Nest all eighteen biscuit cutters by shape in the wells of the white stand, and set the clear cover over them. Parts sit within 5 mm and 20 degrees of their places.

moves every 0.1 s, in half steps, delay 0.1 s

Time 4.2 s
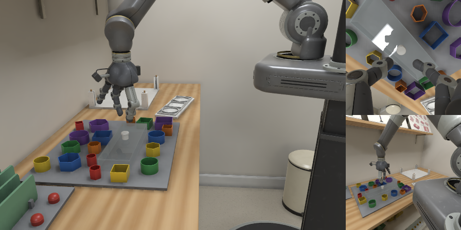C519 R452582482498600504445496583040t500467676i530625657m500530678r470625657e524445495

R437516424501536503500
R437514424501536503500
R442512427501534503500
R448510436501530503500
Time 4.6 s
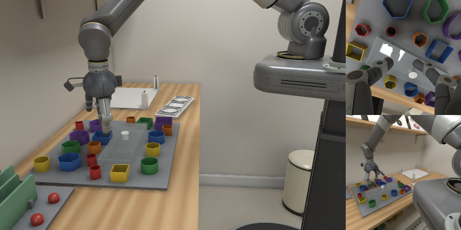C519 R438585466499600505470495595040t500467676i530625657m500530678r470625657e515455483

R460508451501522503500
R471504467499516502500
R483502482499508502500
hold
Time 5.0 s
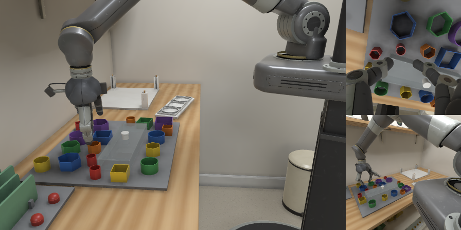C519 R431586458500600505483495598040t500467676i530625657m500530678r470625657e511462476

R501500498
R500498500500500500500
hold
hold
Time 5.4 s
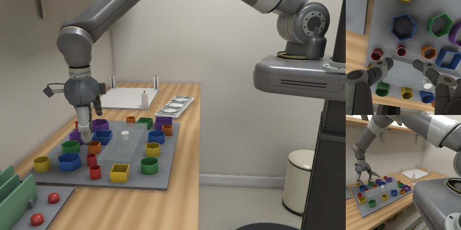C519 R431586458499600505483495598040t500467676i530625657m500530678r470625657e511462476

R502502501
R503512499
R503524499
R501538498
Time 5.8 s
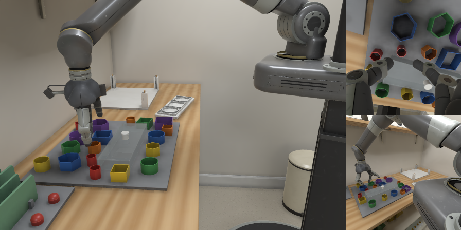C519 R432588458499600505483495598040t500467676i530625657m500530678r470625657e511463476

R501548498
R503548499
R503542499
R500534500
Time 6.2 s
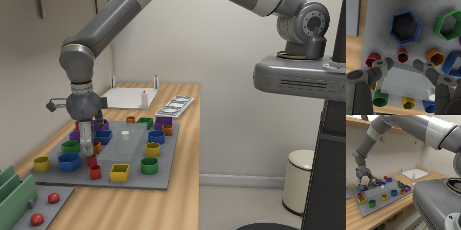C519 R432599457500600505483495598040t500467676i530625657m500530678r470625657e508469475

R500530500
R500526500
R500518500
R502510501
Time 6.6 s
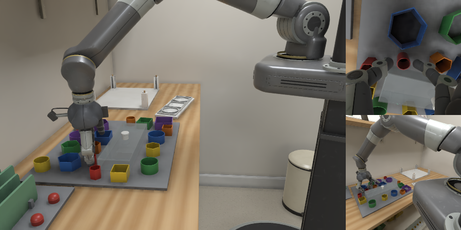C519 R432605457500600505483495598040t500467676i530625657m500530678r470625657e506473475

Re499500509
hold
hold
Rt500505500m500496500
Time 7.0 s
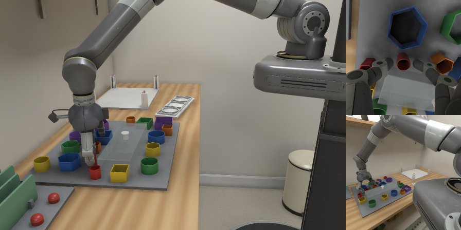C519 R432605457499600505483495598040t500467676i530625657m500530678r470625657e506473476

Rm500495500
Rt500505500m500495500
Rt500505500m500495500
Rt500505500m500495500
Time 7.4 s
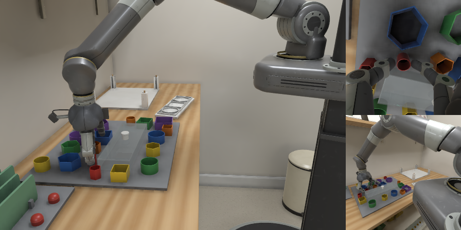C519 R432605457499600505483495598031t500472676i530625657m500526678r470625657e506473476

Rt500505500m500495500
Rt500502499m500497499
Rt500503499i500494505m500495498r500494505
R500496500i500493506r500493506
R500482500t500505499i500493506m500493498r500493506
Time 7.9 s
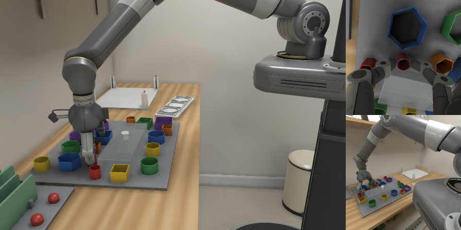C519 R432605457499600505483495598027t500474676i530622659m500524678r470622659e506473476

R500462500i500492506r500492506
R502440504i500492506r500492506
R505424510500498500500
R520430539500496500500i500494504r500494504
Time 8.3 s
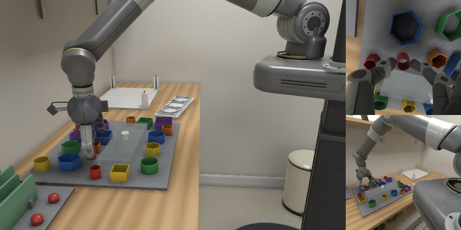C519 R432595458499600505483495598026t500474676i530613666m500524678r470613666e510465477

R534448569500496500500
R545472590498496499500
R549488595499494497500
R549498595501494498500
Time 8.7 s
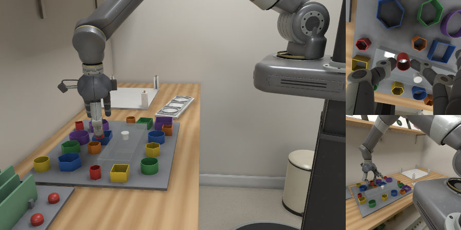C519 R440585473498600505479495598026t500474676i530608669m500524678r470608669e517452487

R549500595501494498500
R550500596501494498500e527474558
R550498596500494500500
R549498595500494500500
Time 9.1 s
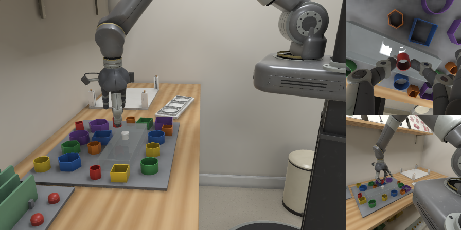C519 R451585494498600505474495597026t500474676i530608669m500524678r470608669e523446499

R549500595501496498500
R549500595499496497500
R548500597499494497500
R549500598501494498500
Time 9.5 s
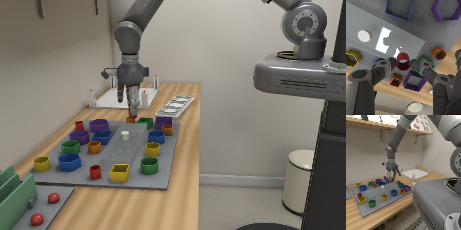C519 R460585513498600505471495596026t500474676i530608669m500524678r470608669e528443507

R551500594501496498500
R549500595500496500500
R549500595500494500500e535494558
R548500597500494500500
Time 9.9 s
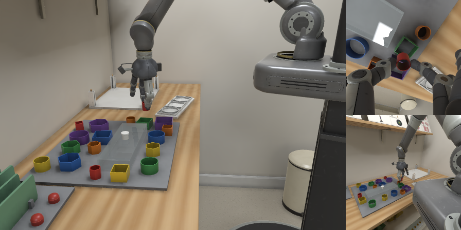C519 R473585537498600505466495594026t500474676i530608669m500524678r470608669e537440521

R549500595500494500500
R549500595500494500500
R549500595501496498500
R549504595501496498500
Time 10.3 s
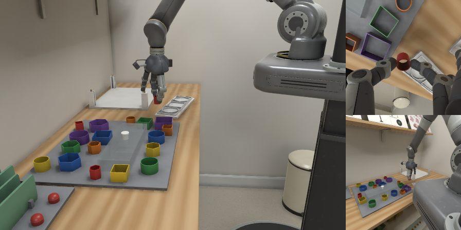C519 R483585558498600504462495592026t500474676i530608669m500524678r470608669e544440532

R547508589500494500500
R541518578502494501500
R531528560
R516532534500498500500
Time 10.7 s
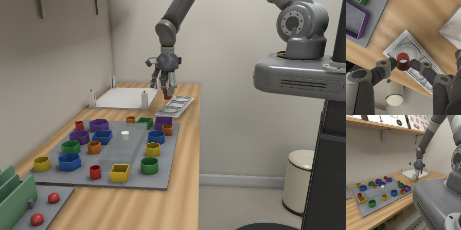C519 R493588576498600505458495591026t500474676i530608669m500524678r470608669e549444541

R505528515
R502516504
hold
R501500498
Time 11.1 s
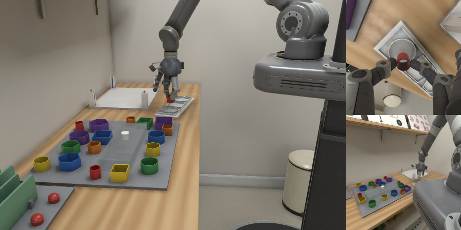C519 R494593579498600504458495590026t500474676i530608669m500524678r470608669e548446544

hold
hold
R500506500
R501512498499498502500
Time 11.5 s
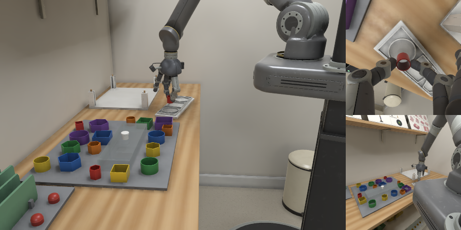C519 R494594579498600505458495590026t500474676i530608669m500524678r470608669e548446544

R500518500
R500520500499500502500
R500524500
R500526500
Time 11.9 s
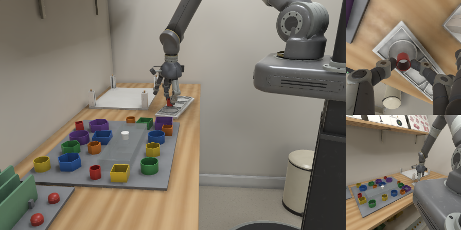C519 R494598579497600504457495590026t500474676i530608669m500524678r470608669e547449546

R500526500
R500522500
R500516500
R500510500
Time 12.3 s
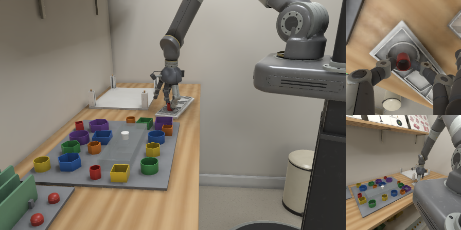C519 R494603579497600504457495590026t500474676i530608669m500524678r470608669e545452547

R500504500
hold
hold
Rt500502499m500497499
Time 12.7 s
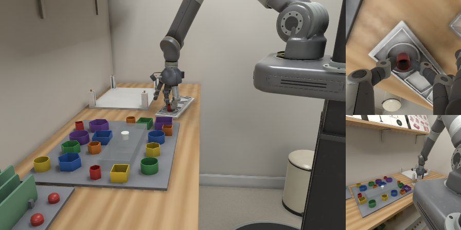C519 R494604579497600504457495590026t500474676i530608669m500524678r470608669e544453547

Rt500501500m500499500
Rt500498500m500502500
Rt500497500m500503500
Rt500496500m500504500
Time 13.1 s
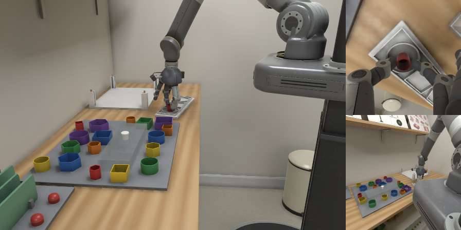C519 R494604579497600504457495590029t500473676i530608669m500525678r470608669e544453547

Rt500494500i500505497m500505500r500505497
Ri500510493r500510493
Ri500512491r500512491
Ri500510492r500510492
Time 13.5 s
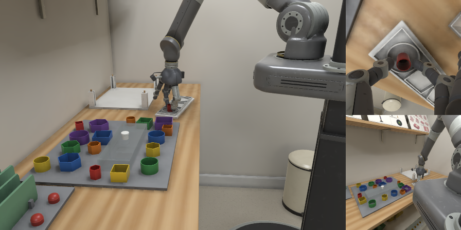C519 R494604579497600504457495590039t500468676i530616664m500530678r470616664e544453547

Ri500507494r500507494
R500490500i500505496r500505496
R500474500
R498454492e521472490
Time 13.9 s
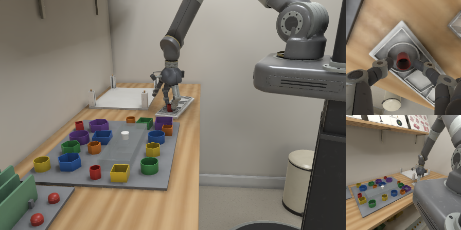C519 R494601579497600504457495590040t500467676i530625657m500530678r470625657e546451547

R492440479500498500500
R483444456499496502500
R471462427497496501500
R464480408498496499500
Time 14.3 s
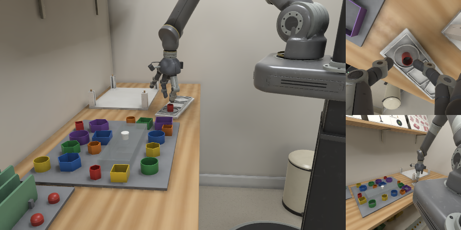C519 R491590569495600503455495589040t500467676i530625657m500531678r470625657e548443540

R461492402500496500500
R462498403499496502500
R464500404499494502500
R462500403499494502500
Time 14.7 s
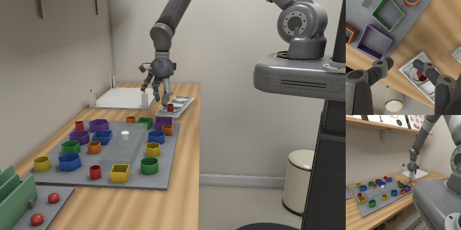C519 R483589551495600503453495588040t500467676i530625657m500531678r470625657e543440531

R461500402499496502500
R461500402499496502500
R462500403497496501500e477502462
R462500403496494502500e476504463
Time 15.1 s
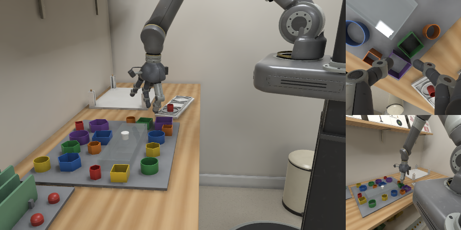C519 R475589529494600502450495586040t500467676i530625657m500531678r470625657e537439520

R462500403498494503500e476504456
R461500402499496502500e473506452
R461500402499496502500e473508452
R462500403499494502500e476508452
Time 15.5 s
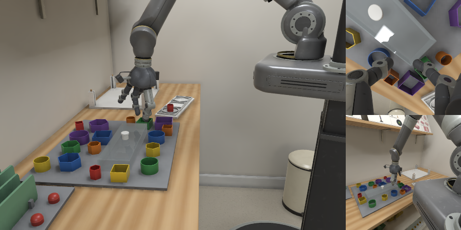C519 R466589507493600501447495585040t500467676i530625657m500531678r470625657e531440511

R462498403499494502500e476510452
R462500403499496502500e477512450
R461500402499496502500e477516450
R462500403499496502500
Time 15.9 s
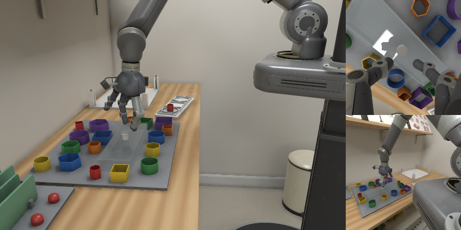C519 R457589483492600500443495582040t500467676i530625657m500531678r470625657e524444497

R462498403498496503500
R462500403498494503500
R462500403499494502500
R461502404499496502500
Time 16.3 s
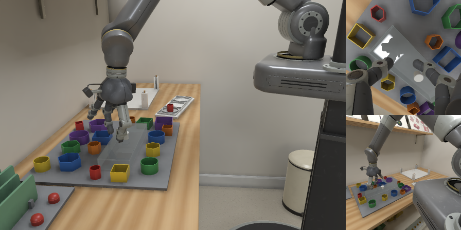C519 R448589461491600499440495580040t500467676i530625657m500531678r470625657e520449485

R461504404498496503500
R465512414498496503500
R473522431499496502500
R482528453499496502500
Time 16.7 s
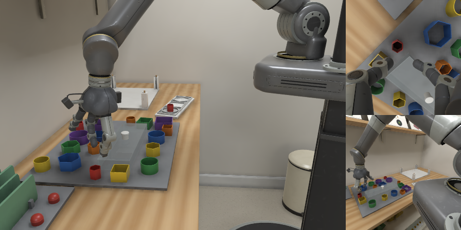C519 R441592442490599498438495578040t500467676i530625657m500531678r470625657e515457475

R492530476
R497522493
hold
hold
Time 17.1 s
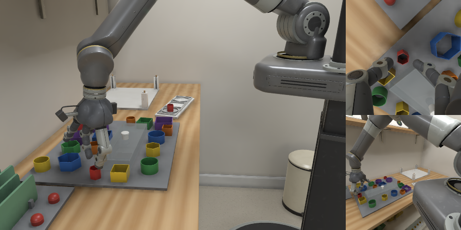C519 R439596439489599498438495578040t500467676i530625657m500531678r470625657e513461473

hold
hold
R502512501e496506507
R502524501
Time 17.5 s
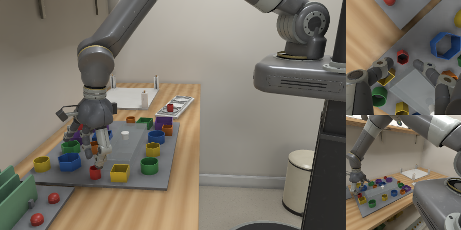C519 R439597439489599497437495578040t500467676i530625657m500531678r470625657e512461473

R502532501
R500530500
R500524500
R500518500
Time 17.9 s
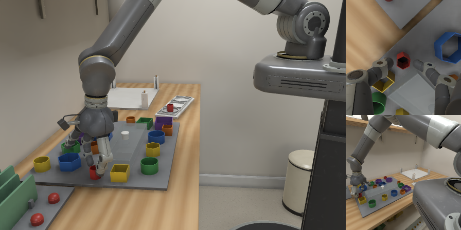C519 R440603439489599497437495578040t500467676i530625657m500531678r470625657e511464473

R500510500
hold
hold
Rt500505500m500495500
Rt500506500m500494500
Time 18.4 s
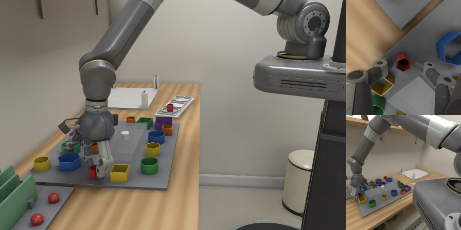C519 R440605439489599497438495578039t500468676i530625657m500530678r470625657e510466472

Rt500506500
Rt500506500m500494500
Rt500506500m500494500
Rt500502499m500499499
Rt500504499i500499501m500495498r500499501
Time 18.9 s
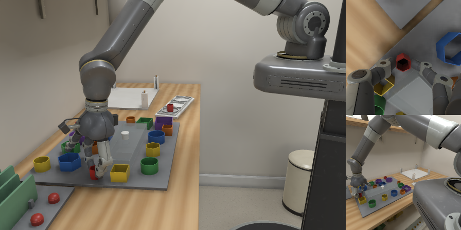C519 R440605439489599497438495578027t500474677i530625657m500524679r470625657e510466472

Rt500504498i500495504m500494497r500495504
R500496500i500494505m500493498r500494505
R500480500i500494505r500494505
R502460501i500493506r500493506
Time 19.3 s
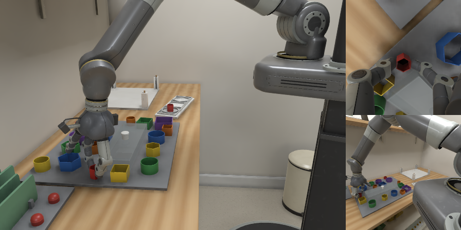C519 R439603439489599497438495578026t500474676i530619662m500524678r470619662e511465472

R502438504500498500500i500493505r500493505
R506426513500496500500i500496503r500496503
R515432543500494500500
R528450575501494498500i500498501r500498501
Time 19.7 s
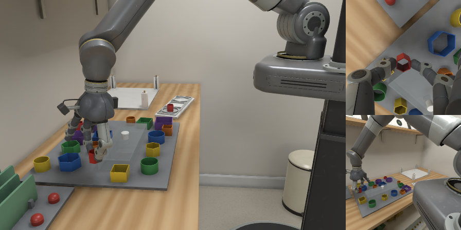C519 R441589443488599497435494576026t500474676i530613666m500524678r470613666e516454477

R534472592501492498500
R538488597500492500500
R538498600500492500500i500497502r500497502e524472570
R539500603499492497500
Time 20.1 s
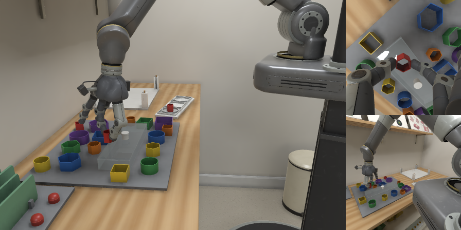C519 R449585464488599497431494572026t500474676i530610668m500524678r470610668e522445490

R539500603499492497500
R538500600500492500500
R539500598500492500500
R538500600501492498500
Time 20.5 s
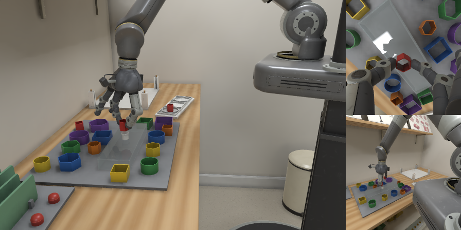C519 R458585487488599496426494567026t500474676i530608669m500524678r470608669e529441504

R537500602501492498500
R538500600501492498500
R539500598499492497500
R538500600499492497500
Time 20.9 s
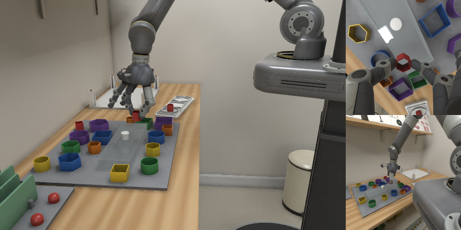C519 R465585506489599495422494563026t500474676i530608669m500524678r470608669e534439514

R538500600500492500500e537500564
R538500600500494500500e540502563
R538500600500494500500e540504561
R538502600501492498500
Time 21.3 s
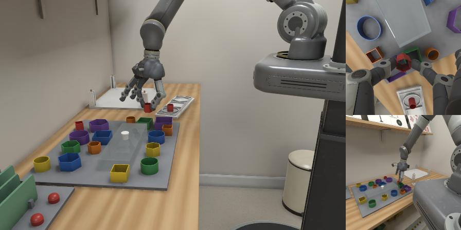C519 R473585528490599495419495558026t500474676i530608669m500524678r470608669e542439528

R538500600501492498500
R538500600500492500500
R538500600500492500500
R538500600500492500500
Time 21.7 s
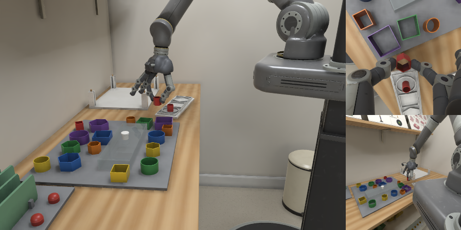C519 R483585553490599494415495552026t500474676i530608669m500524678r470608669e553442543

R537500599500492500500
R538500600500492500500
R538500600501492498500
R538500600501492498500e539524544
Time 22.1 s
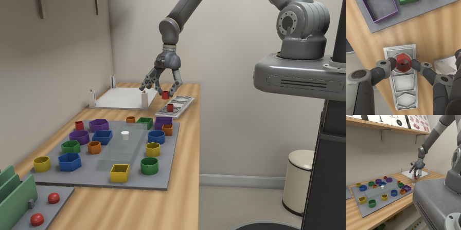C519 R491585575491599493412495546026t500474676i530608669m500524678r470608669e561446552

R538500600500492500500
R538500600502494501500
R538500600502494501500
R538500597500492500500
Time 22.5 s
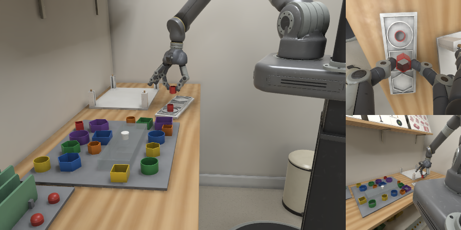C519 R500585597491599493409495541026t500474676i530608669m500524678r470608669e569452561

R538504597500492500500
R536510596501492498500
R529520580501494498500
R520530558502494501500
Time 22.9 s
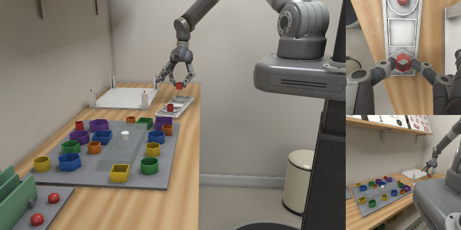C519 R508587617492599492407495536026t500474676i530608669m500524678r470608669e573461569

R513532532
R506526513503498499500
R501514503
hold
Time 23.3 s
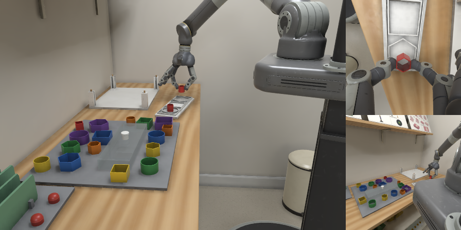C519 R509593622492599492406495534026t500474676i530608669m500524678r470608669e573466571

hold
R500500500
hold
R500508500497500501500
